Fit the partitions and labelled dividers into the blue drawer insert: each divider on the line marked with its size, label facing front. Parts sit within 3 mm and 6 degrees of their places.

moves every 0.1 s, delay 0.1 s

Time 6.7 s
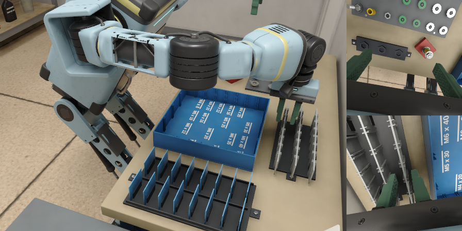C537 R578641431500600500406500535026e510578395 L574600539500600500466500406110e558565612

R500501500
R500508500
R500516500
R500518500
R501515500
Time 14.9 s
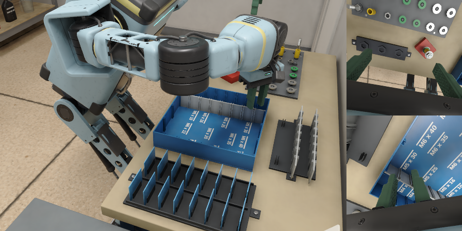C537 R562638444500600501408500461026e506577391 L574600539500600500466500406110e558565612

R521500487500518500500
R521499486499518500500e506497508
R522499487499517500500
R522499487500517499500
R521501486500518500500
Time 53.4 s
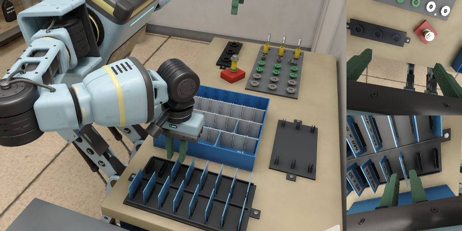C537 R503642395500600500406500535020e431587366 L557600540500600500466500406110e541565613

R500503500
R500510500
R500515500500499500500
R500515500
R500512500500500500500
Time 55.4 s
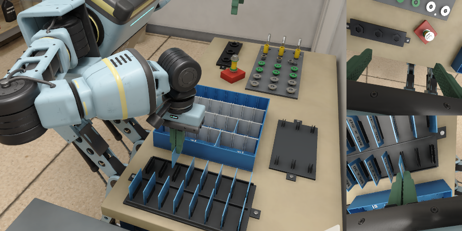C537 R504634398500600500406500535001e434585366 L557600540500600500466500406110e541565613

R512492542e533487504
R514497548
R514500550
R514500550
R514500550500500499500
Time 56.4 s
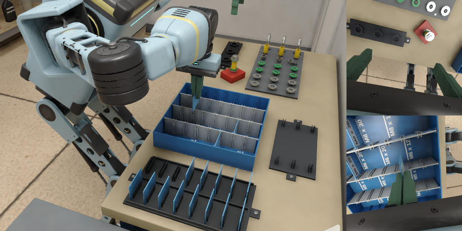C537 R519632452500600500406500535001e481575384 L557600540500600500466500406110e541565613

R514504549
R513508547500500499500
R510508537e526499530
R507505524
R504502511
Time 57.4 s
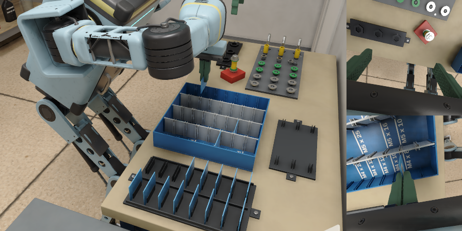C537 R525635474501600500406501535001e498575402 L557600540500600500466500406110e541565613

R499511499
R500514500
R500519500
R500523500
R500521500
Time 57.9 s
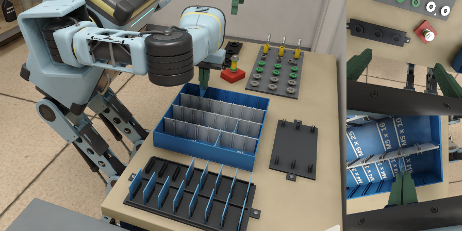C537 R524643474501600500406501535001e499579401 L557600540500600500466500406110e541565613

R500517500
R500512499
R500506500
R500503500
hold
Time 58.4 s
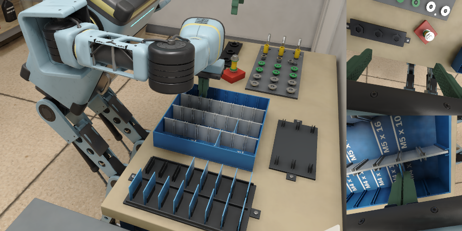C537 R524650474501600500406501535001e499583401 L557600540500600500466500406110e541565613

hold
R500500500
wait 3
R500500500500500500519
R500501500
hold
hold
R501497500
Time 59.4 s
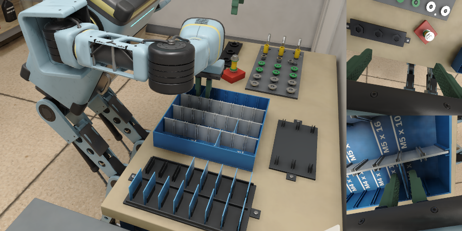C537 R524650474501600500406501535020e499584401 L557600540500600500466500406110e541565613

R500489500
R500480498
R499474493
R497476484500500501500
R495486470
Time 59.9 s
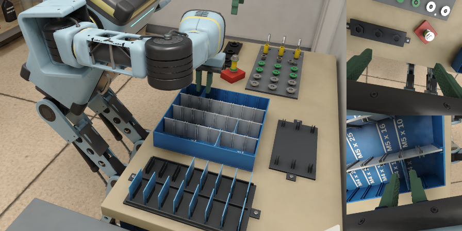C537 R524641472501600500406501535020e496579398 L557600540500600500466500406110e541565613

R493496458
R492500452e466501466
R491500451e462501468
R491500451e461503471
R491500451e459503473
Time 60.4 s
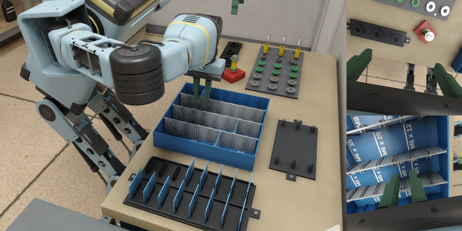C537 R520638448501600500406500535020e477579380 L557600540500600500466500406110e541565613

R492500451
R492500451
R492500450
R492500450
R492500451500500501500
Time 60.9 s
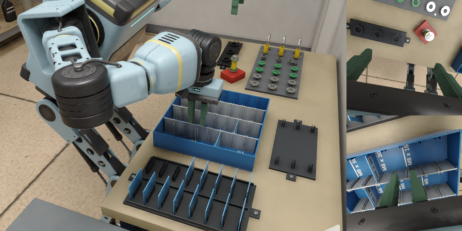C537 R517638423501600500406501535020e459582371 L557600540500600500466500406110e541565613

R492502452e466504491
R492507452e469504494
R493510457e475506496
R494508468e483506498
R496504480e488502498
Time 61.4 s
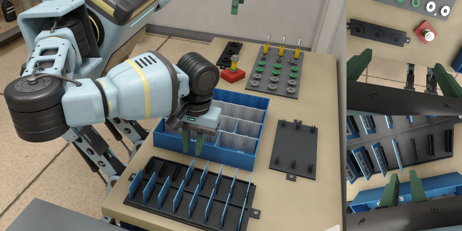C537 R512641395500600500406500535020e440586367 L557600540500600500466500406110e541565613

R499502491
R500501499500500500500
R501500501
hold
R500502500
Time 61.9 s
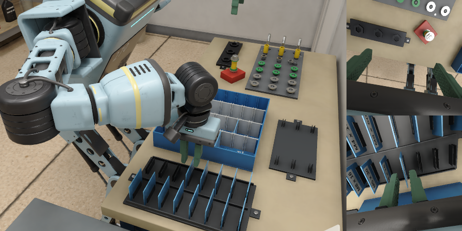C537 R512642392500600500406500535020e438586366 L557600540500600500466500406110e541565613

R500508500
R500514500
R500515500
R500513500
R500508501
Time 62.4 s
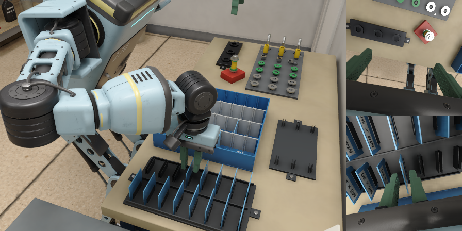C537 R512648392500600500406500535020e439587366 L557600540500600500466500406110e541565612

R500504500
hold
hold
R500500500500500500480
hold
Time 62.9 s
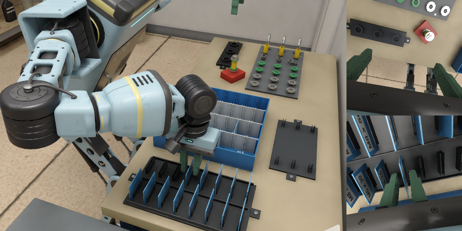C537 R512650392500600500406500535016e439588366 L557600540500600500466500406110e541565612

hold
hold
R500499500
R500493500
R500485500
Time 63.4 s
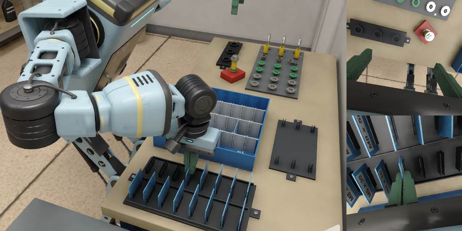C537 R512648392500600500406500535001e439588366 L557600540500600500466500406110e541565612

R500472501
R500461503
R502465513
R503477526e514488503
R505489538500500500500e519490503
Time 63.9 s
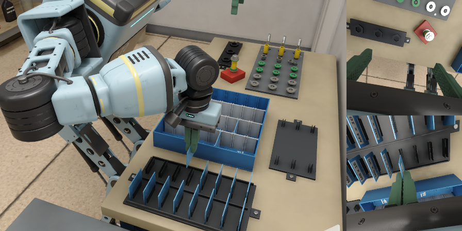C537 R512632398500600500406500535001e441583367 L557600540500600500466500406110e541565613

R506496546e526492505
R506500549e531493507
R506500549e533492509
R506500549
R506500549
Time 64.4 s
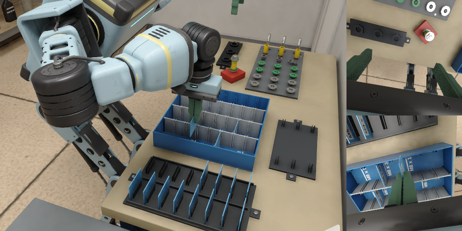C537 R515631424500600500406500534001e458579371 L557600540500600500466500406110e541565612

R506500549500500499500
R506501549
R506505549e539493523
R506509547e538496525
R504508538e530497522
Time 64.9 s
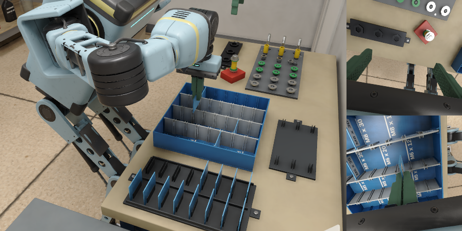C537 R518634451501600500406501534001e480576383 L557600540500600500466500406110e541565612

R503505526e520499516
R501502513
hold
hold
hold
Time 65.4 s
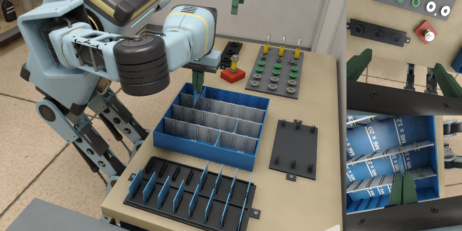C537 R519635458501600500406501535001e486575388 L557600540500600500466500406110e541565612

R501503500
R501507500
R500511500
R499514500
R500519500
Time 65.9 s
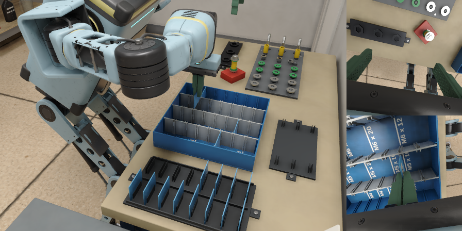C537 R519639458501600500406501534001e486578388 L557600540500600500466500406110e541565612

R500522500
R500520500
R500517500
R500512500
R500507500
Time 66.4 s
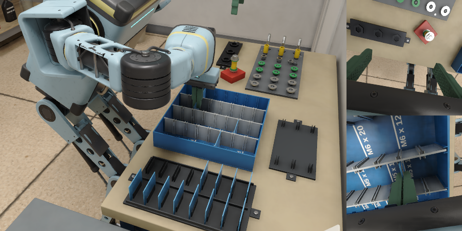C537 R519649458501600500406500534001e487583388 L557600540500600500466500406110e541565612

hold
hold
R500501500500500500519
hold
hold
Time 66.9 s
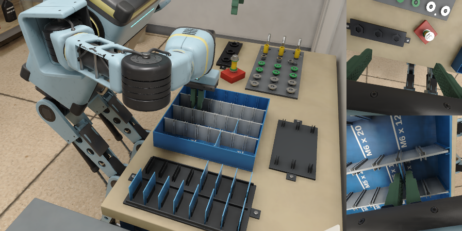C537 R519650458501600500406500535015e487584388 L557600540500600500466500406110e541565612

hold
R500495500
R500488500
R500480497e496485499
R500474493
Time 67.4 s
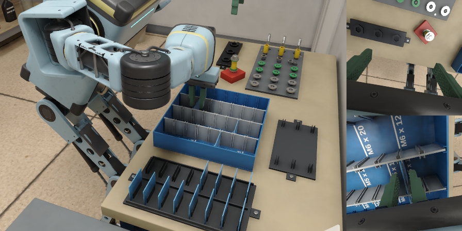C537 R519646458501600500406500534020e487583388 L557600540500600500466500406110e541565612

R500477483
R500488469
R501496458
R501499453
R500500451
